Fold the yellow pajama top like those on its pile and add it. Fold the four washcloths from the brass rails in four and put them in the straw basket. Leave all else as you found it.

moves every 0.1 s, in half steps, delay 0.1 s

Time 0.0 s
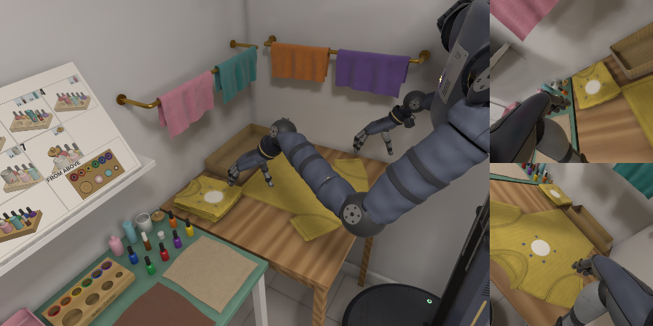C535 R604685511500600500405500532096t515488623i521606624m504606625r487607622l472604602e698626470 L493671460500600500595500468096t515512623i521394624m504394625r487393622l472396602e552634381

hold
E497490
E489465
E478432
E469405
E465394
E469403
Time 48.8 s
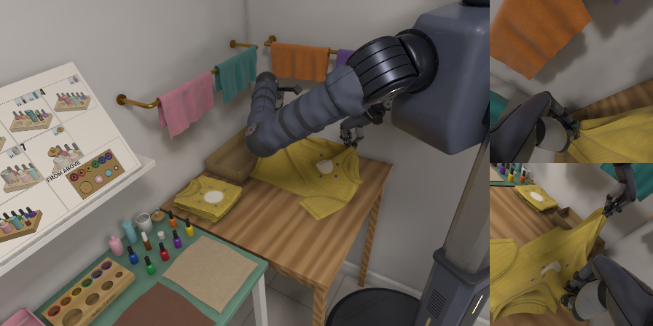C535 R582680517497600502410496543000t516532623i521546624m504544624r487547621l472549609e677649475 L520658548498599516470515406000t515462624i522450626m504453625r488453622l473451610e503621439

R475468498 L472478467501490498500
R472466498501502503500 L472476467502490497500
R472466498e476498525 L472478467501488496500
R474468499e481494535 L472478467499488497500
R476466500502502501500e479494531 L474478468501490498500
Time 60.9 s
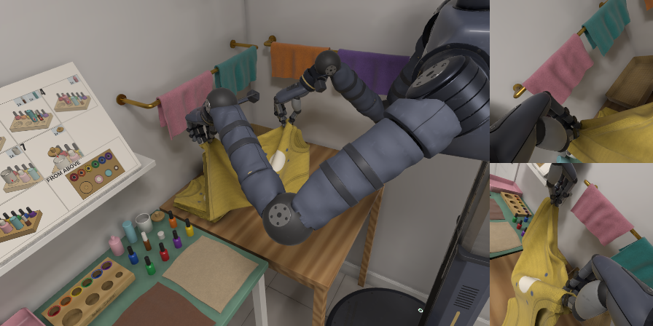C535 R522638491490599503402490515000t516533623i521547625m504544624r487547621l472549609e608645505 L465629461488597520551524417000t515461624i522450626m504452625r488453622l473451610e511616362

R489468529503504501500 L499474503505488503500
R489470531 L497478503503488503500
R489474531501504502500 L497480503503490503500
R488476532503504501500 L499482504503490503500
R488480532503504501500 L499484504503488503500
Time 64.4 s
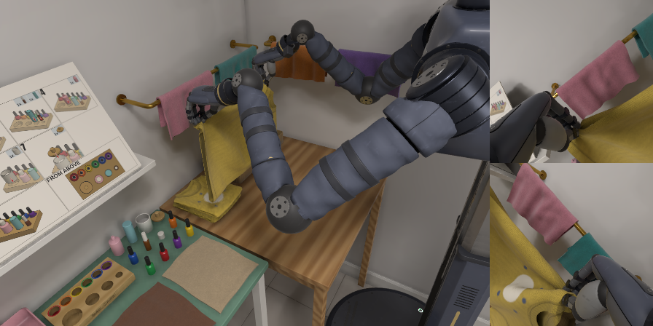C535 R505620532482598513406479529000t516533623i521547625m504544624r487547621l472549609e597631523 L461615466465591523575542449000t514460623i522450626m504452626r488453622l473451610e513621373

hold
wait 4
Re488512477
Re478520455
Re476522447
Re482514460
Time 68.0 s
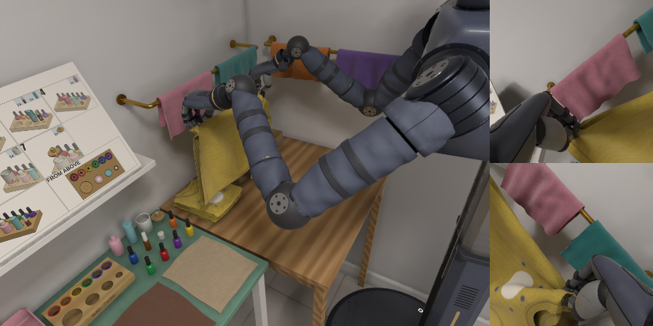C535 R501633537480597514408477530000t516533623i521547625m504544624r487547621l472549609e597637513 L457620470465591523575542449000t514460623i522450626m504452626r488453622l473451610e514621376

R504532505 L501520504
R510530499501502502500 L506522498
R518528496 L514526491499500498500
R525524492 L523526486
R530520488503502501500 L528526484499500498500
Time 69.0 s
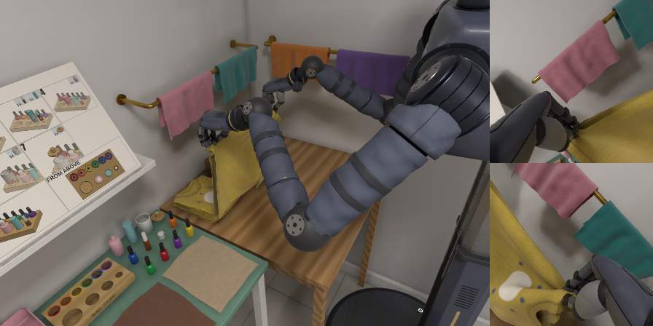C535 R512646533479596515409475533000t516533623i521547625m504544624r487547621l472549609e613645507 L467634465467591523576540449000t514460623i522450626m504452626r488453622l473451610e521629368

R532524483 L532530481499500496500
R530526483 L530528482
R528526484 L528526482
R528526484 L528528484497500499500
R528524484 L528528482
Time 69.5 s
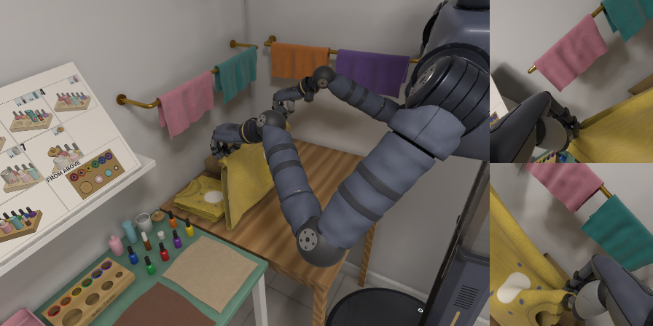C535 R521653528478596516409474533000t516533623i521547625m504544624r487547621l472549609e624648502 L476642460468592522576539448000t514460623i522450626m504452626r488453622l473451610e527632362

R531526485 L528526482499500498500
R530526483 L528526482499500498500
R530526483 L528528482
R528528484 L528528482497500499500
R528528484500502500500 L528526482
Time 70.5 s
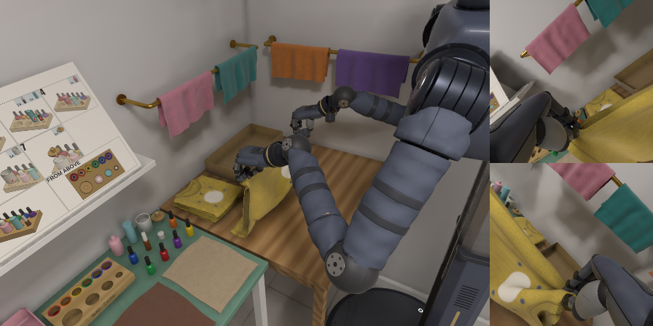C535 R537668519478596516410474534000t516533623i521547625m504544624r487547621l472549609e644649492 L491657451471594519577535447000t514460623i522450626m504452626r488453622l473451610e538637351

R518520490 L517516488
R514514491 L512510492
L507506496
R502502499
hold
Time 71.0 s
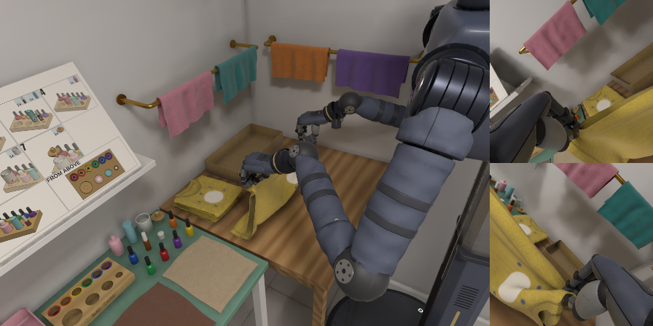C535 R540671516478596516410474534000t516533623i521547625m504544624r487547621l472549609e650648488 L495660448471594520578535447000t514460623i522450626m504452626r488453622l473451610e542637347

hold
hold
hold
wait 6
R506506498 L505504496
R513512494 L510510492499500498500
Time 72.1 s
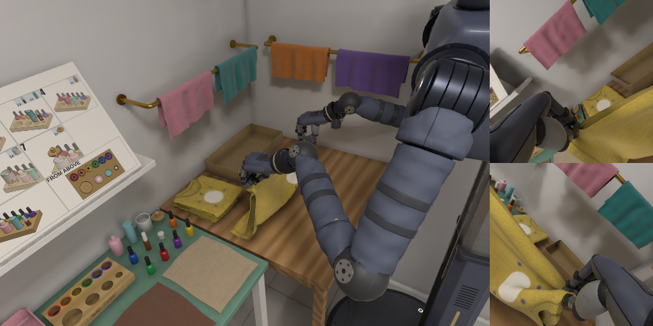C535 R540671516478596516410474534000t516533623i521547625m504544624r487547621l472549609e650648488 L495660448471594520578535447000t514460623i522450626m504452626r488453622l473451610e542637347

R520518489 L515516489
R523522486 L521522487497500499500
R526528483500498500500 L524526483
R528530482 L526528483499500498500
R530530482500498500500 L528530482499500498500
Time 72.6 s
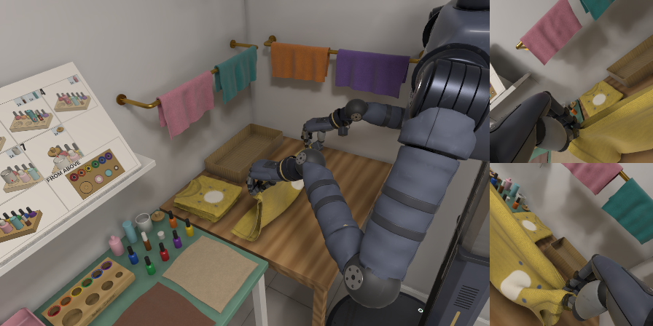C535 R545677513478596516410474534000t516533623i521547625m504544624r487547621l472549609e656647485 L499665445472594518578533447000t514460623i522450626m504452626r488453622l473451610e546638344

R530530482 L527530480
R530530482500498500500 L527528480497500499500
R528528482 L527528480
R528528482499498498500 L528528482499500498500
R528528484 L528530482499500496500e517494482
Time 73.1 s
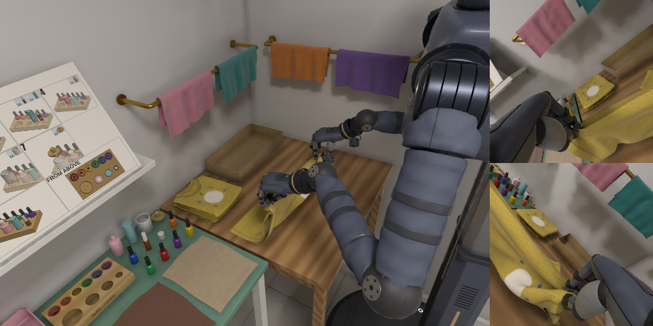C535 R552684508478596515409474532000t516533623i521547625m504544624r487547621l472549609e664644480 L506673440474595517579531447000t514460623i522450626m504452626r488453622l473451610e552638339

R530528483500498500500 L528530482e515494482
R530526482 L525528481497500499500
R528526482500498500500 L527528480
R528526482500498500500 L527528480499500498500
R528526484500498500500 L530530482
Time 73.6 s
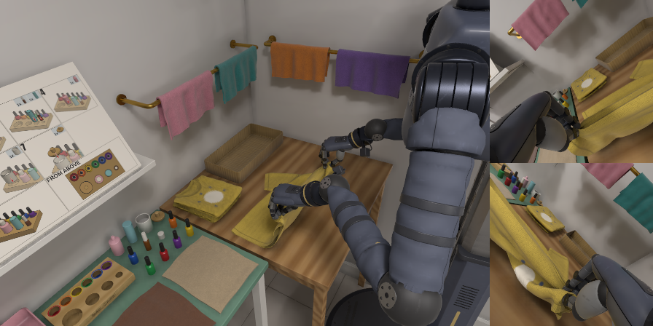C535 R561692503478596515408474531000t516533623i521547625m504544624r487547621l472549609e671640475 L514681435476596516579529446000t514460623i522450626m504452626r488453622l473451610e558637334

R528524484500498500500e523484494 L528528482497500499500
R528524484500498500500e523484505 L528526482497500499500
R528524484500498500500 L528526482499500498500
R528522484500498500500 L530528482499500496500
R528522484 L529528480
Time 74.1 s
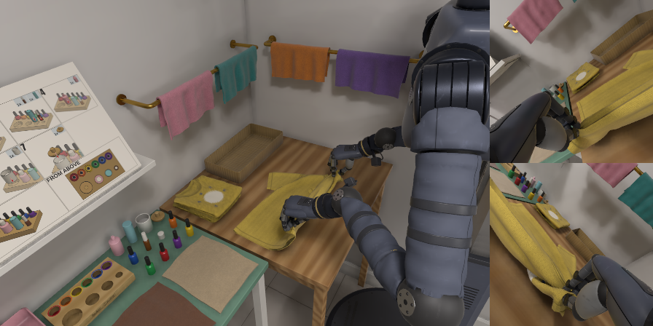C535 R567698499477596514408474529000t516533623i521547625m504544624r487547621l472549609e677636473 L521688431477596516580528446000t514460623i522450626m504452626r488453622l473451610e564636331

R528522484500498500500 L529526480497500497500
R528522484500496500500 L531526479496500495500m501513492
R528520484499494498500 L533526478496500495500
R528520484499494498500 L535526478496500495500e512492485
R526520485499494498500 L537524477496500493500
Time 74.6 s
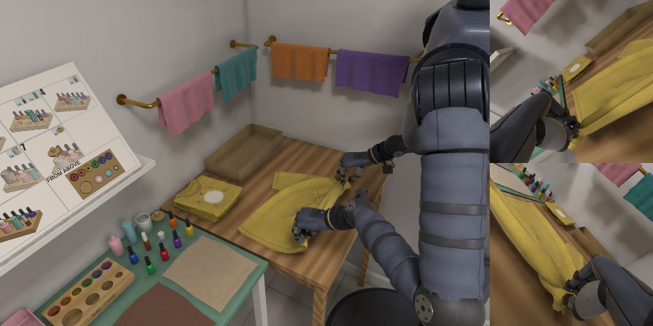C535 R576704494477596513407475526000t516533623i521547625m504544624r487547621l472549609e681632470 L531696425481597513581523445000t514459623i522450626m504453626r488453622l473451610e570635327

R526520485499494498500 L535524478496500493500
R526518485500494500500 L529526480494500494500
R526516485500494500500 L523528486494500494500
R526516485499494498500 L513530494494500489500
R523516486501494496500 L502532499492500488500
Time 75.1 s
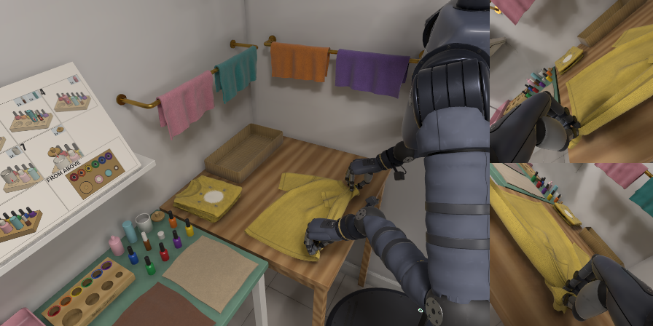C535 R583709490477597512405475521000t516533623i521547625m504544624r487547621l472549609e685629469 L539703420487599508582515445000t514459623i522449626m504453625r488453622l473451610e573633325

R520514489501496496500 L491532505491500486500
R518510490499496496500 L484530510491500486500
R514508491499496496500 L484524510492500488500
R511506494 L488518508493500492500
L493510504
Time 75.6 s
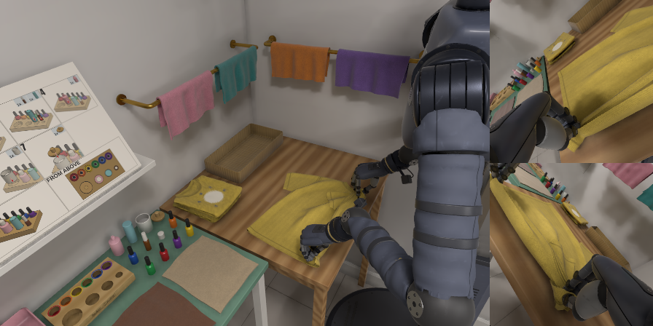C535 R587712487480597511404479517000t516533623i521547625m504544624r487547621l472549609e687627470 L536711421499600501583501444000t514456622i522450626m504452626r488453622l473451610e568637330

Lt507466479
hold
hold
R500500500
hold
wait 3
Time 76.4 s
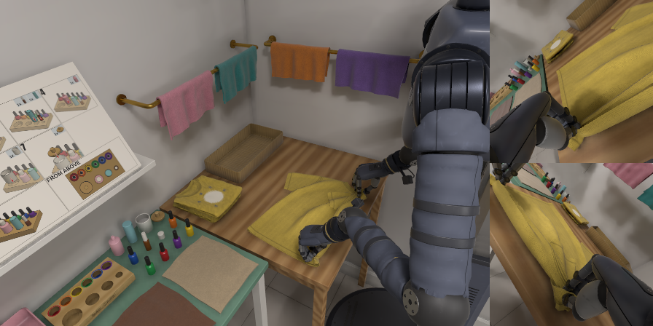C535 R588713487480597511404479517000t516533623i521547625m504544624r487547621l472549609e687627470 L536712421500600500583500444000t513455622i522450626m504451626r488453622l473451610e567637331

hold
hold
L499500503
L495500504
R501500504 L490502508
L487502511
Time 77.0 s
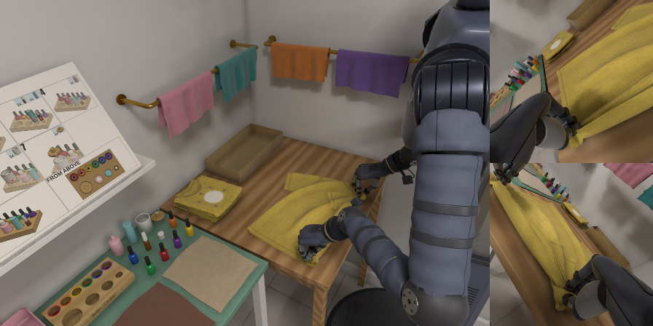C535 R588713487480597511404479517000t516533623i521547625m504544624r487547621l472549609e687627470 L536712422500600500583500444000t513454622i522451625m504451626r488453622l473451610e567638332

R504502505 L485502511
R504502505 L485500511
R504502505 L487500511
L487500511
R503500503 L491502510e485502507
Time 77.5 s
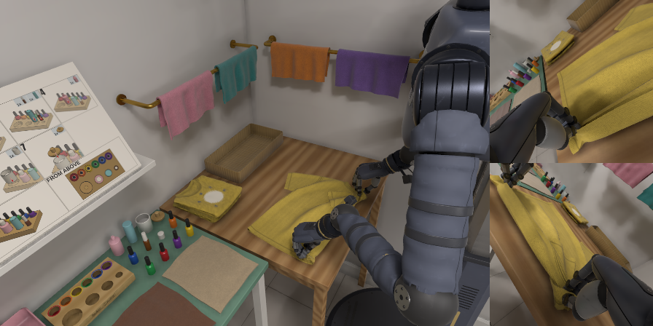C535 R588713488480597511404479517000t516533623i521547625m504544624r487547621l472549609e687627471 L532712425500600500583500444000t513454622i522451625m504451626r488453622l473451610e565639335

R503500503 L492502507e487500504
L494500502e494500502
hold
hold
hold
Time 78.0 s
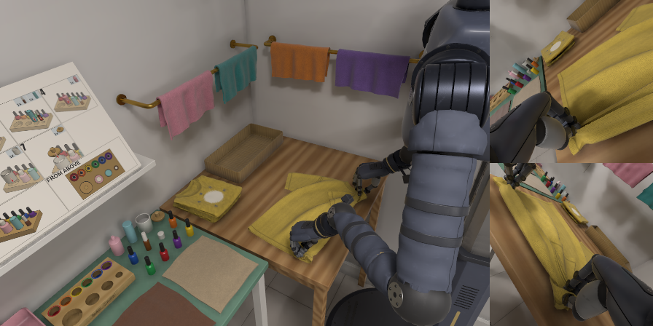C535 R589713488480597511404479517000t516533623i521547625m504544624r487547621l472549609e687627471 L530712426500600500583500444000t513454622i522451625m504451626r488453622l473451610e563640336

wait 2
R501500504t504535484i497481490m501494496r500502501l499502501 L498500501t507471483i496521489m501511493r500498500l499498500
R504498505t501517494i499499498m500510501r499514502l497511502 L496500501t504491495i499503498m500496498r499488501l497488502
R504498505t499490501i500523501m499530502r499524502l498528502 L497498503t502521502i501478502m498475501r499470502l498474501
R504498505t499476502i500529501m500530502r500532500l501529500 L495498504t502535504i499470500m498474499r500471501l500471499
R501498504t499472502i499530499m501521500r501521498l502518499 Lt501535504i501473500m499482499r501483499l502480498
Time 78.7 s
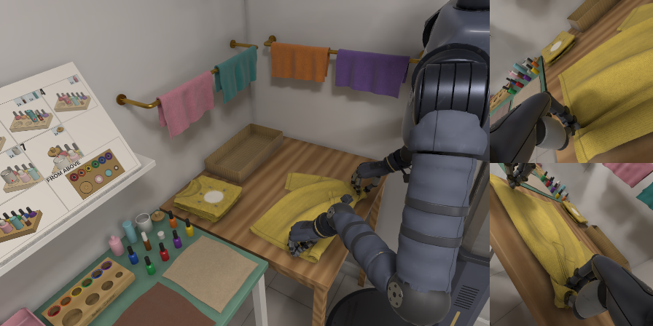C535 R589713489480597511404479517004t516536622i521555625m503557625r486561623l469563612e688626472 L530712427500600500583500444000t514453620i522448625m505441626r486439623l470438612e563640336

R501498504t500485500i500516499m501513499r501510498l502508498 L497498503i498485499m500489499r501491498l501489498
R503498503i500505499l501505499 L497498503t500507500l501495499
R503496503t500501500m500504500 L495498504m500496500
R503496503t500501500
R503498503 L497498503
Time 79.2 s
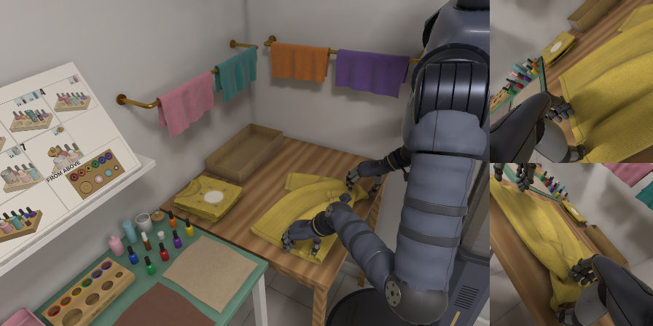C535 R590712490480597511404479517056t515511624i521582625m504582625r487582621l472584610e688626473 L529712427500600500583500444055t515488624i521418626m504418626r488418622l472416609e562640337

R503498503 L497498503
R501498504 L495498504
R501498504
R501496504 L496498501
R503490503 L496492501
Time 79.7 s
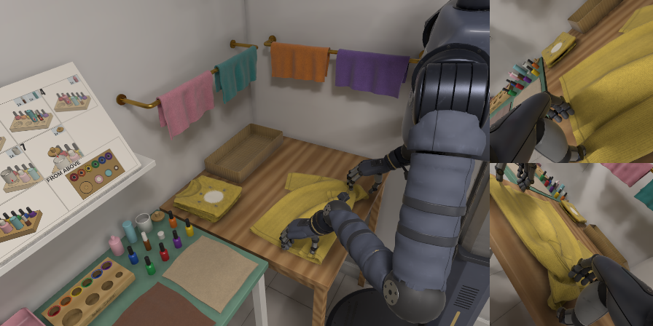C535 R591711491480597511404479517055t515512624i521582625m504582625r487582621l472585610e689625474 L528711428500600500583500444055t515489624i521418626m504418626r488418622l472416609e562640338

R503482503 L494484502
R504470505 L494474502
R504462505 L492466503
R504458507499500498500 L491460503
R503454509497504499500 L490456501500502500500
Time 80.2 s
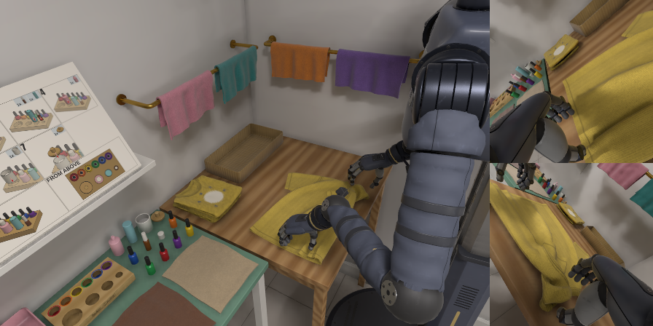C535 R591705492480597511404479517055t515512624i521582625m504582625r487582621l472585610e692622476 L526706429499600500583500444055t515489624i521418626m504418626r488418622l472416609e560639337

R502452512496510495500 L487454500500504500500
R505454515493514492500 L490452501500506500500
R501454521492518494500 L492450503500508500500
R499456523492518494500 L492448503500508500500e466480488
R496460525492518494500 L492452503498506501500
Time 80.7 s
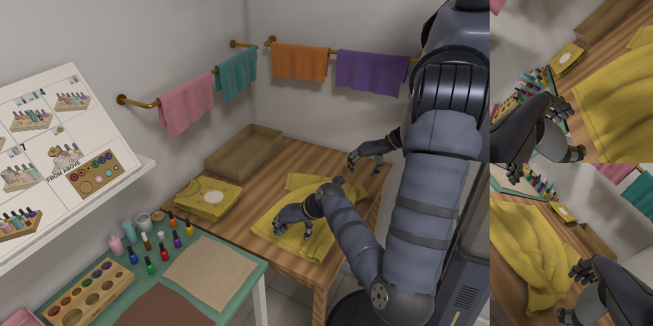C535 R591694494485599508405483525055t515512624i521582625m504582625r487582621l472585610e695618478 L523696428500600500581500441055t515489624i521418626m504418626r488418622l472416609e555636334

R491464522494516494500 L491460499498504501500
R492472520494512496500e491512511 L494466500500504500500
R492480515496508495500e492510513 L494476500500504500500
R496488512 L496488501
R498498513
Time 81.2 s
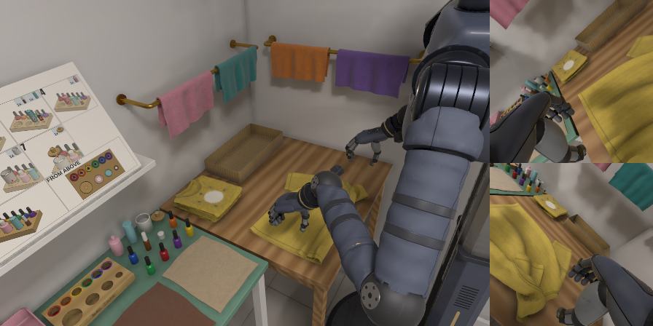C535 R589684498492600504409491540055t515512624i521582625m504582625r487582621l472585610e693620479 L520684427500600501578501437055t515489624i521418626m504418626r488418622l472416609e549632332

hold
hold
hold
hold
L503500509
R503502508 L504498513
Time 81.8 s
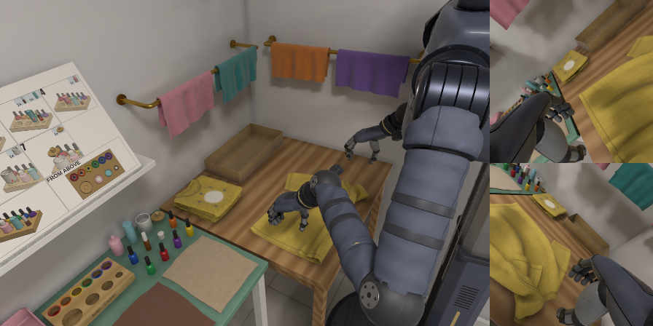C535 R589684499493600504409492540055t515512624i521582625m504582625r487582621l472585610e693621479 L520684427500600500578500437055t515489624i521418626m504418626r488418622l472416609e549632332

L503498516
R503502508498500501500
L503500508
hold
hold
Re499500490
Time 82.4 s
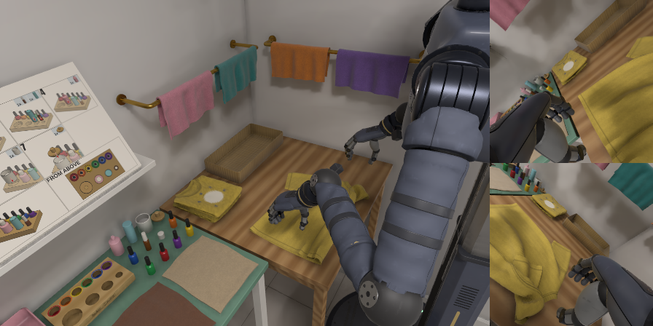C535 R589683498492600504409491541055t515512624i521582625m504582625r487582621l472585610e693621479 L520684428500600500578500437055t515489624i521418626m504418626r488418622l472416609e549633333

Re495506460
Re488510432
Re483512424
R498498494e477510425
Re472510425
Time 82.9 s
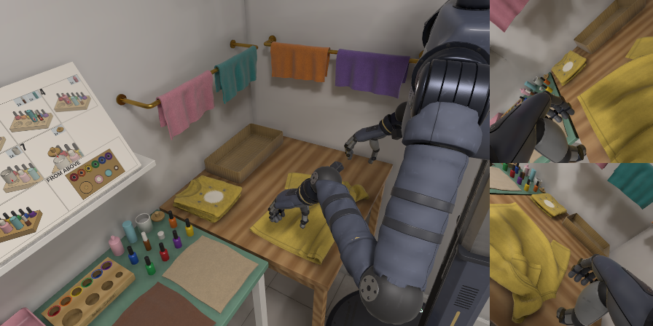C535 R589684500492600503409491540055t515512624i521582625m504582625r487582621l472585610e691622468 L520684429500600500578500437055t515489624i521418626m504418626r488418622l472416609e549633333

Re469510426
Re467508435
hold
hold
hold
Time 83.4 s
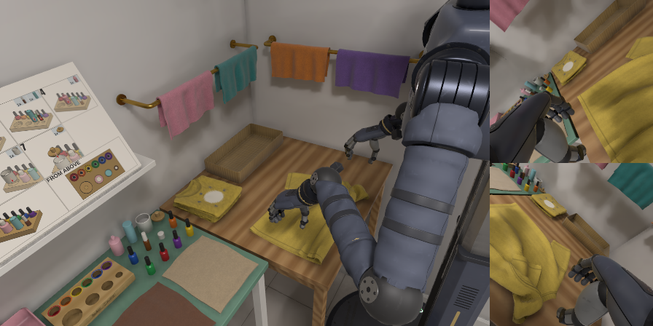C535 R589684500492600503409491540055t515512624i521582625m504582625r487582621l472585610e684624451 L520684429500600500578500437055t515489624i521418626m504418626r488418622l472416609e549633333

hold
hold
R501502497t500507500i500493500m500493500r500493500l500495500 L504502501t500492500i500507500m500507500r500507500l500508500
R502504493t500512500i500488500m500488500r500488500l500490500e505498503 L508506499t500487500i500512500m500512500r500512500l500513500
R503508490t500512500i500488500m500488500r500488500l500490499e509496508 L514512497t500488500i500512500m500513500r500512500l500513500
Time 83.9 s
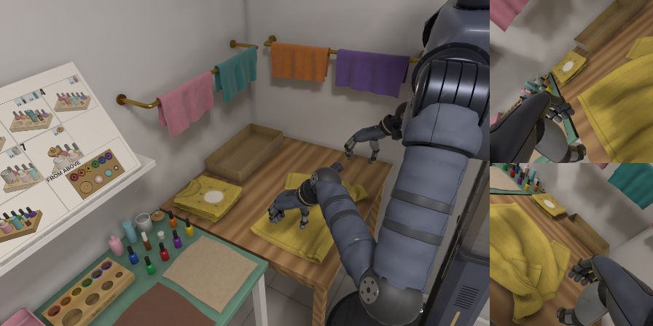C535 R589684499492600503409491540052t515514624i521580625m504580625r487580621l472583610e684624451 L520684429500600500578500437052t515487624i521420626m504420626r488420622l472418609e549633333

R504510488499500498500t500510500i500489500m500488500r500488500l500490499e510494509 L518516498500502500500t500489500i500514500m500513500r500513500l500513500
R506514485499498498500t500509500i500490500m500495500r500495500l500489500e509494508 L520518497t500490500i500507500m500506500r500506500l501505500
R506516485499498498500t500505500i500496500m500495500r500495500l500495500e506496506 L523520499502502499500t500496500i500506500m500506500r500506499l501505500
R504518486499498496500t500503500i500497500m500496500r500497500l501495500e506498506 L522522497502502499500t500496500
R504518486t500502499m500499499r500497500e504498507 L520522497500502500500t501496499i500505499m500503499r500502500l500502500
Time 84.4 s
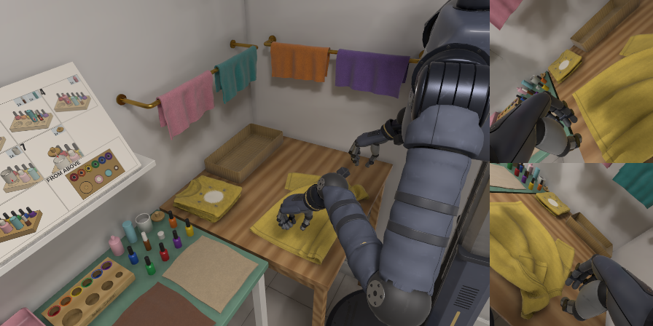C535 R590687496493600503408493540020t515530624i521563625m504565625r487565622l472566609e686623453 L525688429500600500577500436018t515470625i521437626m504436626r488436622l473434609e552634332

R504518486t501512496i500493498m500497498e505498509 L520522497501502502500t500498500i500501500
R504520486499500498500t500503500i500499500m500499500e505498509 L518522498501502502500i500499500
R502520489499498496500t501509498i500496499m500496500e501502510 L518522498500502500500m500499500
R501520491t501515495i499493498m500494499e500504513 L516524499500502500500
R501522491499498498500t499495502i500502501m500501501e502504512 L516524499500502500500
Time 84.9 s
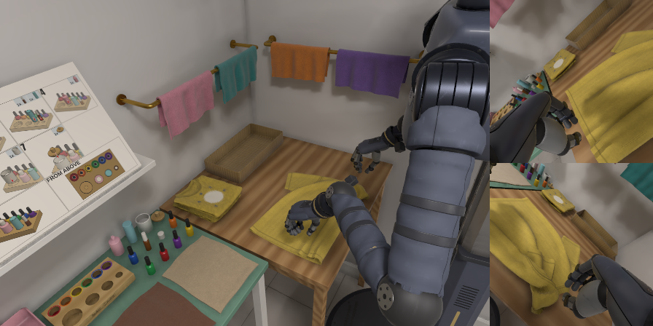C535 R591692493496600502408495539008t516537623i521559624m504561625r487562622l473564609e687623455 L530694428499600501576501435014t515468625i521439626m504439625r488438622l473436609e556635331

R501522491499498498500m500503501e500504513 L514524497500502500500
R501522491t499489503e500504513 L514524497500502500500
R499522492497500499500e498506513 L513522500
R500526494e498508511 L513524500
R500526494e498506511 L513524500
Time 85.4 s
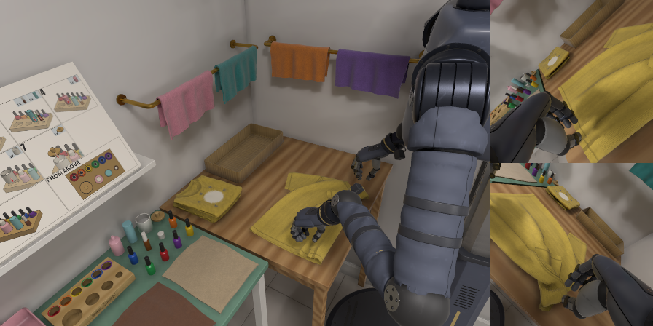C535 R591698490498600501407497538013t515533624i521561625m504561625r487562622l473564609e687624458 L534701427499600501575501433014t515468625i521438626m504438625r488438622l473436609e560636332

R500528494e499506515 L512526498
R500528494e498508520 L510526499
R501530496e498510524 L508526499
R499530496e498510524 L506524500
R499530498e494510519 L502524499
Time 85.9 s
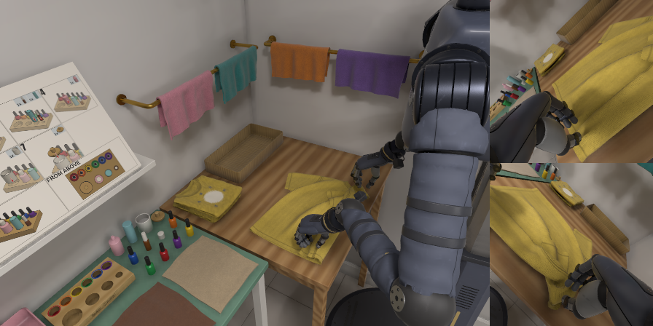C535 R591706488498600501407498538014t515532624i521561625m504561625r487562622l473564609e686626463 L537707427499600501575501433014t515468625i521438626m504438625r488438622l473436609e563637333

R500528500e492510515 L500524500
R498526501e492508513 L500522500
R499524503e492508513 L500518500
R498518501e494508515 L500514500
R498512501e498506513 L500510500
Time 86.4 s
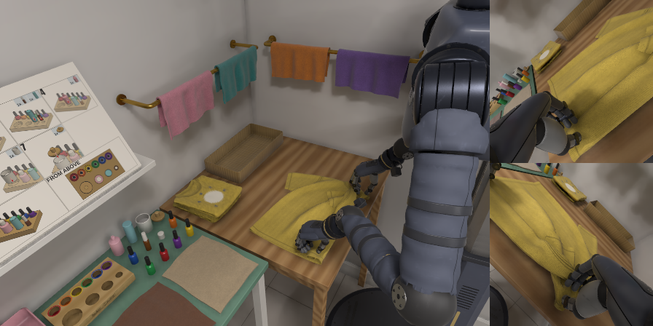C535 R591713489498600501407498538014t515532624i521561625m504561625r487562622l473564609e685628467 L537713427499600501575501433014t515468625i521438626m504438625r488438622l473436609e564638334

R498506501e498504507
Re499502503 L500502500
R500500500
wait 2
Ri500501500
L499500498t500500499
Rt501500500 L498500494
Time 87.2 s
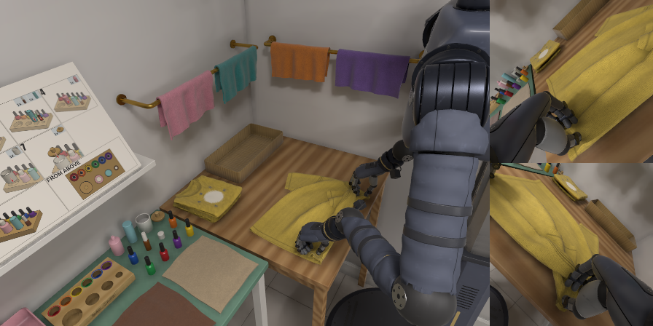C535 R591715489498600501407498538014t515532624i521561625m504561625r487562622l473564609e684629469 L538715427499600501575501433014t515468625i521438626m504438625r488438622l473436609e564639335

L497502492
Lt500501500
hold
L500500500t500501501
Li500502499r500502500l500501500
R500502500 L500502500t500497499i500504499m500501500r500507500l500506500
R500506500 L500504500t501493498i500505499m500502500l500506500
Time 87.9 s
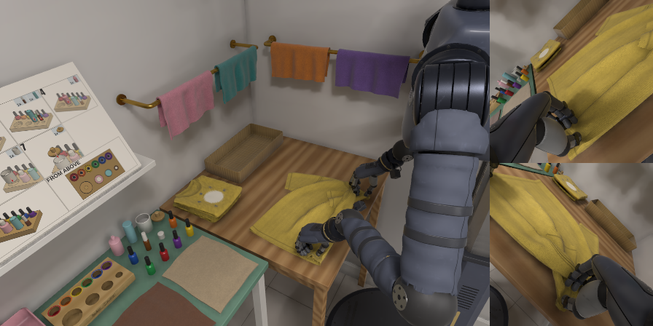C535 R591715489498600501407498538014t515532624i521562625m504561625r487562622l473564609e684629469 L537715426499600501575501433014t515468624i521439625m504438625r488438622l473436609e564639334

R500506500 L500506500t500495499
Lt500498500i500501500l500502500
Lr500501500
Lt500501500r500502500l500502500
Rt500500501 Lm500501500
R501504502
R501504504502502499500 L499504498t500502501
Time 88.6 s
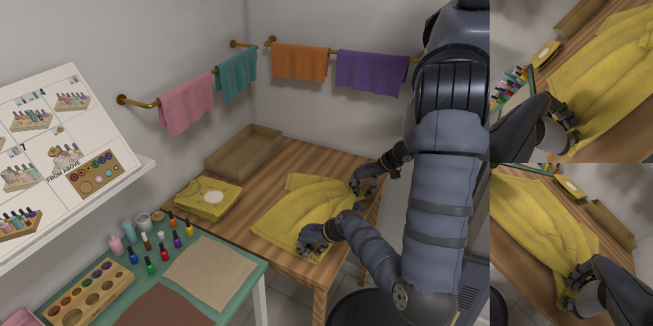C535 R591715489498600501407497538014t515532624i521561625m504561625r487562622l473564609e684630469 L537715426499600501575501433008t515464623i521443625m504440625r488446622l472444609e564639334

R503504508502504499500 L497504497
R506504511499506498500t499500500e501500502 L496504495
R507504515499508498500e501500510 L494504496500502500500
R506504517500508500500e501500508 L494504494
R506504517500508500500e501500502 L494504494500500500500
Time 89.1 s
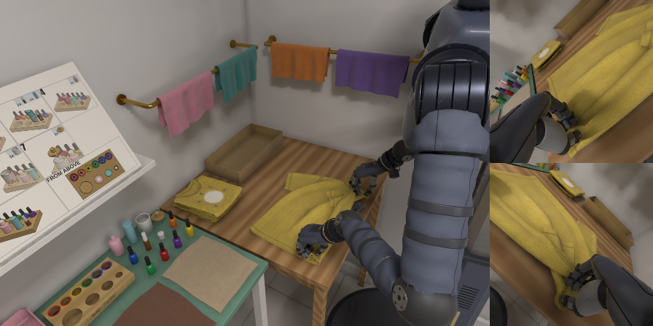C535 R592715490498600501409498542014t516533625i521562625m504561625r487562622l473564609e684629469 L537715426499600501574501433008t516465624i521443625m504441625r488447622l472444609e564638334

R506504517500508500500t498499499e499500496 L491504492
R508504516500510500500e498500494 L491504492
R508504516500510500500i500500501e499500498 L491504492
R506504517502510499500e501500502 L491504492
R506502519502510499500 L491504492
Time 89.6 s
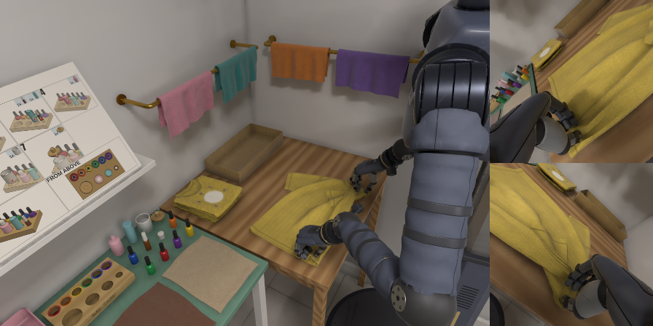C535 R593715494498600501413498549014t515533624i521562626m504561625r487562622l473564609e684629469 L535715425499600502574501433008t517465624i521443625m504441625r488447622l472444609e563637333

R506502519499508498500i499500500m501501501 L491504492
R508504516499508498500 L491504492
R506504517500510500500t499499501 L489504493
R505502515500510500500m500499500 L489504493
R507502515i500502500 L491504492
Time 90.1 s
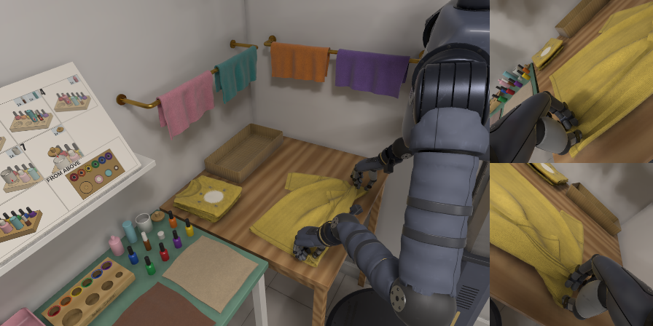C535 R594715499498600501417498556014t515532624i520560626m505562626r487562622l473564609e684629468 L534715424499600502574501433008t518465624i521443625m504441625r488447622l472444609e562637332

R506504511501504497500m499499499e501500508 L494504494
R503504508502504499500e501500508 L494504496
R501502504e499500504
Ri501500500
hold
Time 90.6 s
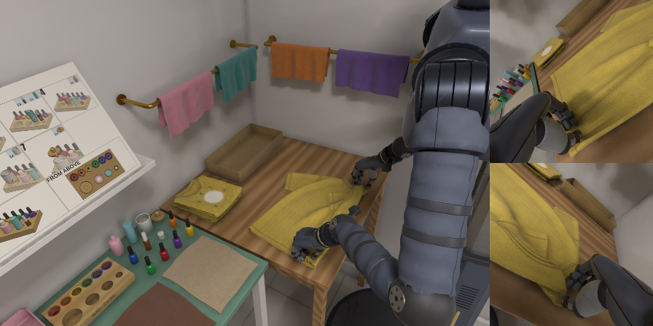C535 R595715501498600501419497559014t515532625i520562626m504561625r487562622l473564609e684629469 L533715423499600502574501433008t518465624i521443625m504441625r488447622l472444609e561636332

hold
hold
Rt499499500
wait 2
Le477494499
L497504499e450488502
Rt498499500 Le438482504
Le439480506
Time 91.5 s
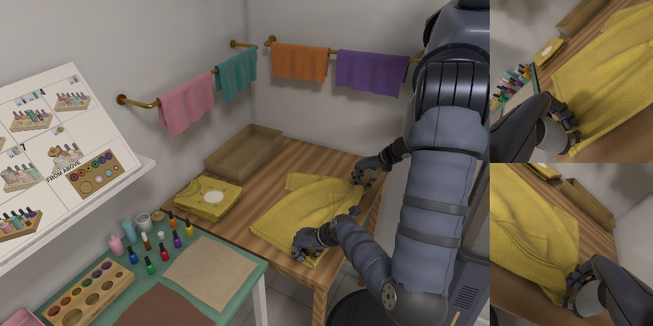C535 R595715501498600502419497559014t515532624i521562626m504561625r487562622l473564609e684629469 L533715423499600501574502433008t517465624i521443625m504441625r488447622l472444609e557635332

Le440480510
Le443480513
Le444480517
Le445480519
Rt498498500 Le446480522
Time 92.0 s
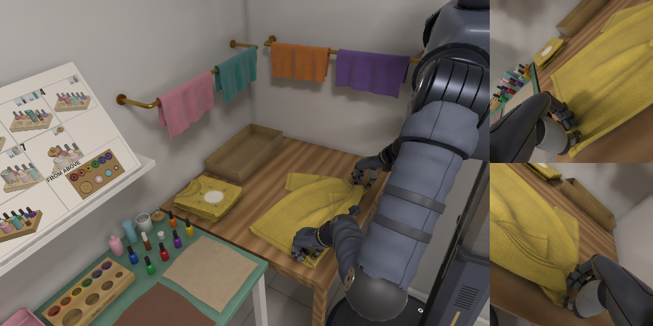C535 R595715501498600502419497559014t515532624i521562626m504561625r487562622l473564609e684629469 L533715423499600502574502433008t517466624i521443625m504441625r488447622l472445609e541630334

Le448480526
Le448478528
Rt499499500 Le451478531
Le453478535
L497496499e462480525
